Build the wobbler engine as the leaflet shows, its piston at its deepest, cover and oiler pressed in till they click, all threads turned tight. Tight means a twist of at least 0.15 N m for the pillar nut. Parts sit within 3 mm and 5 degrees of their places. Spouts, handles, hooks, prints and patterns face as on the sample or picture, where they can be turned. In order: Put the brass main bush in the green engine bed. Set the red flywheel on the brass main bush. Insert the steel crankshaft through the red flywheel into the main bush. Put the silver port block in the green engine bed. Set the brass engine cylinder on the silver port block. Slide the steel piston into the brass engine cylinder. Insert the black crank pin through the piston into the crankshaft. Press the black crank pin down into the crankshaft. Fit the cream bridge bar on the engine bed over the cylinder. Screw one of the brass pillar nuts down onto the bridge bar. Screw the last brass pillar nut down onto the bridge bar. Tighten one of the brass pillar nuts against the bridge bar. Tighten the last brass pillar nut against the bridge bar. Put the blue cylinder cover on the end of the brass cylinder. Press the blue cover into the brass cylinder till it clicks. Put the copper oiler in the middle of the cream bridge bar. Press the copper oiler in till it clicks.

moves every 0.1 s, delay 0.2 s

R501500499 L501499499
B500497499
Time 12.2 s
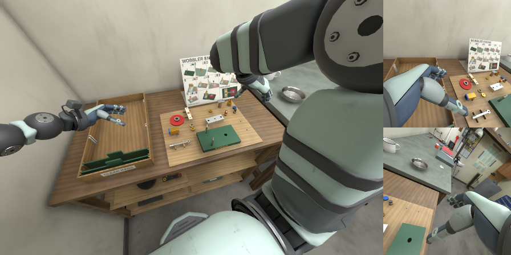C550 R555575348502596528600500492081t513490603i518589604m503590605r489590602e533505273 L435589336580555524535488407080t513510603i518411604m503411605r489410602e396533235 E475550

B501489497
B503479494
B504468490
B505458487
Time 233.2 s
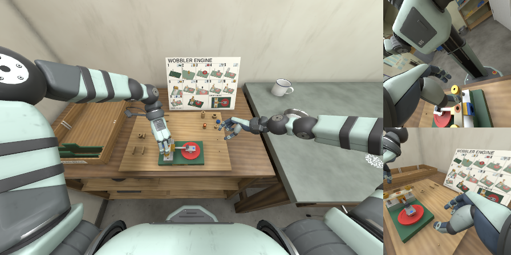C553 R534615329432569475464499593024t513514604i513564605m505536563r492534555e611544271 L471615312495599486448509585043t512489605i520433605m505432605r492466555e430528289 E500553

L494499501497481502500
L494499501497481502500
L495499502497481502500
L495499502497481503500
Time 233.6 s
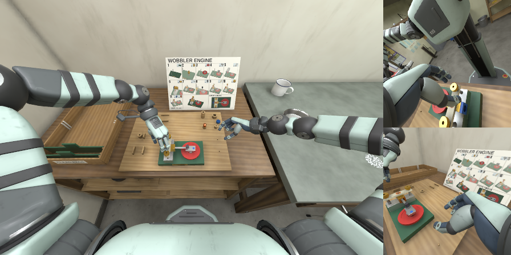C553 R534615329432569475464499593024t513514604i513564605m505536563r492534555e611544271 L468614313496598479424511564043t512489605i520433605m505432605r492466555e421531288 E500553

L494499501497481503500
L494499502498481503500
L494500502498482502500
R499499499 L494500502497482502500
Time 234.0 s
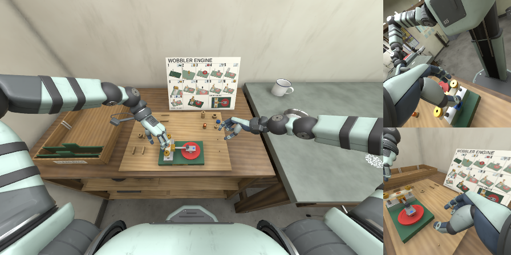C553 R534615329432569475464499593024t513514604i513564605m505536563r492534555e611544271 L466614314499597474409510539043t512489605i520433605m505432605r492466555e412533284 E500553

R495499499499499500500 L494500502497481503500
R488499500498497501500 L494500501497481503500e483507490
R476499501497493503500 L494500501497482503500
R466498502495490505500 L494500502497481503500
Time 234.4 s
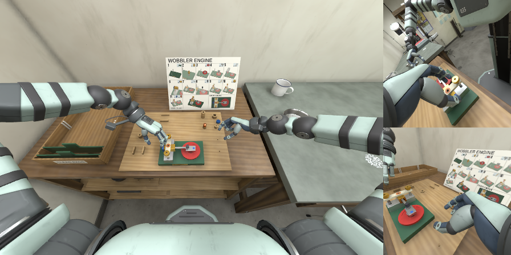C553 R533615329432569474464499593024t513514604i513564605m505536563r492534555e611544272 L464614315504595470401507512043t512489605i520433605m505432605r492466555e405535280 E500553

R459497502493487506500 L494500503498481503500
R457496502493485507500 L493500502497481502500
R456495502493485508500 L493500502497481501500
R459495502492485508500 L492500503496482500500
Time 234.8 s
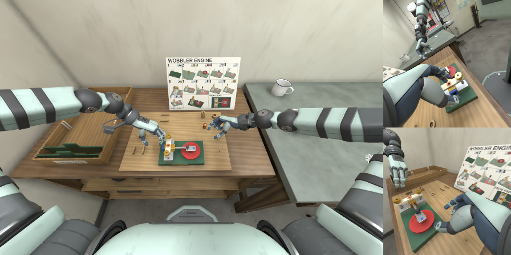C553 R520614329433562460451503587024t513514604i513564605m505536563r492534555e603545283 L462614316508594468401503483043t512489605i520433605m505432605r492466555e398537275 E500553

R460496501492485508500 L489500504495483498500
R462497501492485508500 L487501505494483495500
R463497502492485508500 L486502505494483494500
R465498502493485507500 L485502506494483494500
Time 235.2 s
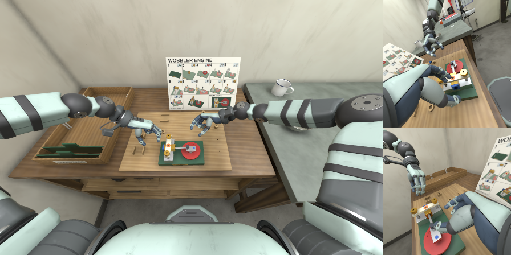C553 R505612330438551440434506575024t513514604i513564605m505536563r492534555e590553296 L459614318516593466408501460043t512489605i520433605m505432605r492466555e393540270 E500553

R467500501493486507500 L485501506494483494500
R468501501492486508500 L485501505493483493500
R470503501492485508500 L485501505494483493500
R474505501493486507500 L486502505494484494500
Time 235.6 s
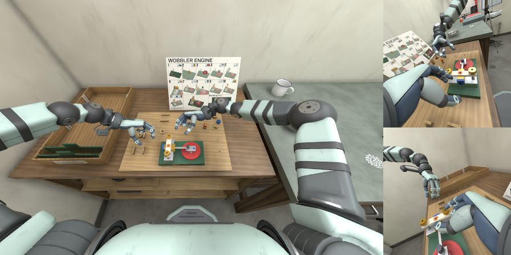C553 R490611330449537422418506557024t513514604i513564605m505536563r492534555e576566306 L453615321533587464422504438043t512489605i520433605m505432605r492466555e386547263 E500553

R485503500495492504500 L492501503496490496500
hold
R503499498500500501500
hold
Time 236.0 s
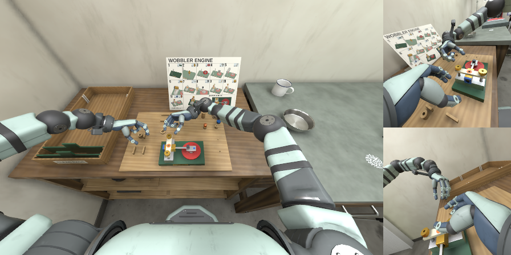C553 R478612331464523409407503537024t513514604i513564605m505536563r492534555e561583309 L447616323551579467440504420043t512489605i520433605m505432605r492466555e382554258 E500553

hold
hold
R492507500497494502500 L492501502497493498500
R488515500495489505500 L486501505495486495500
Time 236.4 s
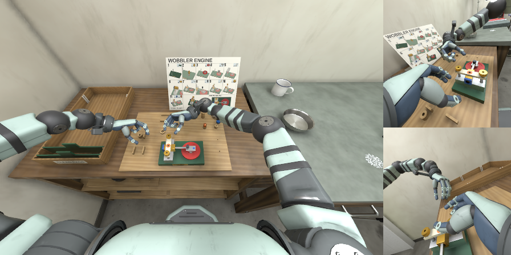C553 R477612331464522409407502537024t513514604i513564605m505536563r492534555e561584309 L447616323551580467440504420043t512489605i520433605m505432605r492466555e381554258 E500553

R490516498495491505500 L482501506494483493500
R497510497e480514495 L482501506494484494500
R503504497e496503499 L488500504495488496500e495515491
R505501498e498501500 L495499502497492497500e497511495
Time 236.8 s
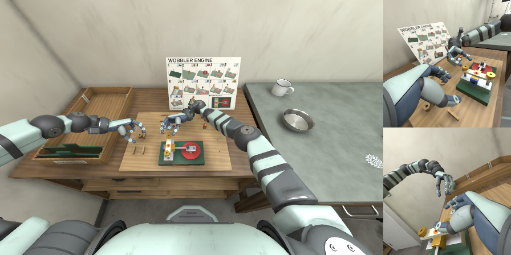C553 R474617331474516405404499527024t513514604i513564605m505536563r492534555e547595307 L442616326561574471455503411043t512489605i520433605m505432605r492466555e379559253 E500553

L498499501
hold
hold
hold
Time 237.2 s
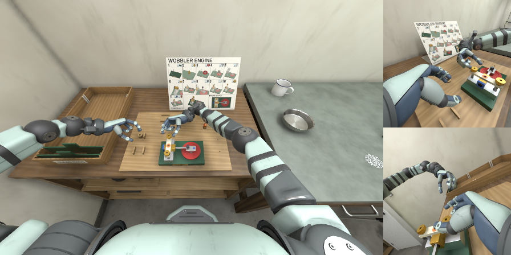C553 R474618331474516405404499526024t513514604i513564605m505536563r492534555e547596307 L438616328568569476467500406043t512489605i520433605m505432605r492466555e376564250 E500553

hold
hold
L502499498
R503499497 L503498498
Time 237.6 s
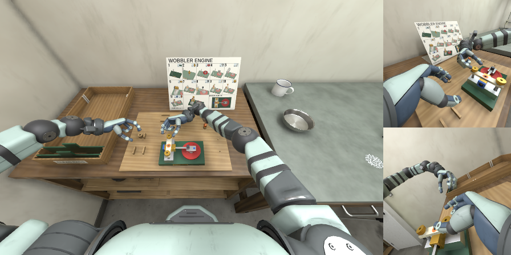C553 R474618331474516405404499526024t513514604i513564605m505536563r492534555e547596307 L438617328568569476466500406043t512489605i520433605m505432605r492466555e377564250 E500553

hold
hold
hold
R501502499501499499500t500501500i500499500
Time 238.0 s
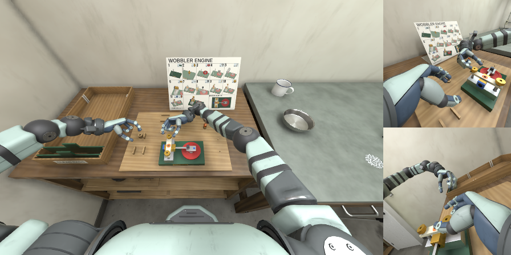C553 R475618331474516405403499526024t513514604i513564605m505536563r492534555e548595307 L439616328568569476466500406043t512489605i520433605m505432605r492466555e377563250 E500553

R500505500t500506500i500495500m500500499
R500507499t500501500i500499500m501500500
R501508498m501500500
R502507496m500500501
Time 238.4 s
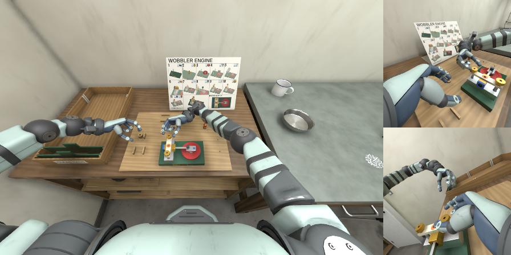C553 R474620331475517405403499525020t513517605i513562605m505536562r492534555e546596306 L439616328568569476466500406043t512489605i520433605m505432605r492466555e377563250 E500553

R501505495t500501500i500499500m499500500
R500503494t501508499i501493499r500500499
R500501492t500501500i500499500r500499500
R500500492t500503500i500498500r500500501
